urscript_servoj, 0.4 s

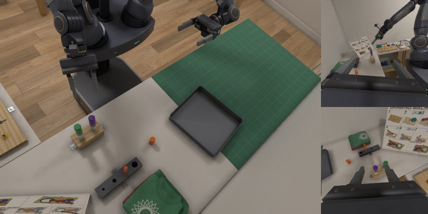R joints 30 -12 11 126 130 -16 37, 422 -386 1041, 69 -26 -68, -35 -94 0, 60. L joints 9 29 1 95 60 86 44, 458 78 1098, -10 -99 -11, -97 12 -22, 110. Torso joints 474. Base. Camera 816 -561 1726, -25 44 -86, 65 73 18
servoj([0.5178, -0.2069, 0.1970, 2.2007, 2.2672, -0.2775, 0.6503]) # right
rq_move(116) # right
servoj([0.1529, 0.4982, 0.0223, 1.6510, 1.0478, 1.5076, 0.7646]) # left
rq_move(0) # left
set_torso([0.474])
set_base([0.000, 0.000, 0.0000])

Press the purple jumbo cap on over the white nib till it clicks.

halt
